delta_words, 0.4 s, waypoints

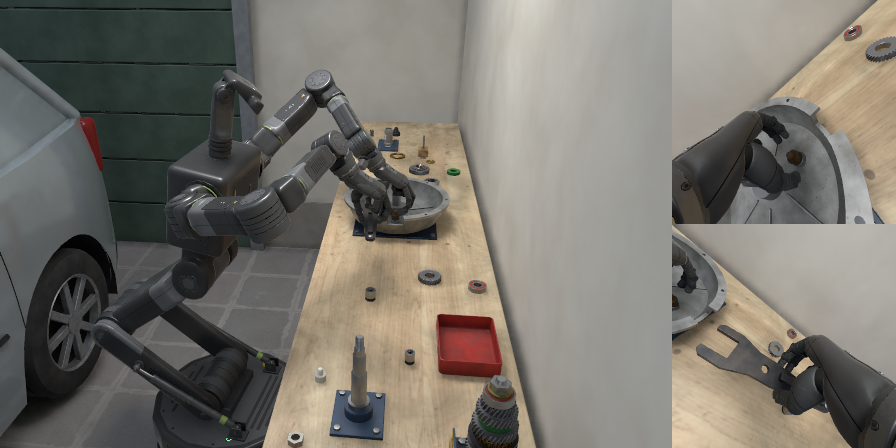R 87 672 1395, 0 100 0, 100 0 -7, 31, tips 12 24 124, 23 71 125, 5 70 125, -10 43 56, -22 42 51. L 179 763 1655, 3 100 0, -98 3 19, 54, tips 15 -12 124, 23 -82 126, 6 -81 126, -10 -40 66, -22 -39 60. Base. Camera 845, 0 44 90, 100 1 0

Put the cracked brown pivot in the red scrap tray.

R up 1 close 15t508544479i498474491m500476489r500499500l500500500 L down 26 tipright 1 close 9t501493500i500505500m500504500r500500500l500500500 B500500500
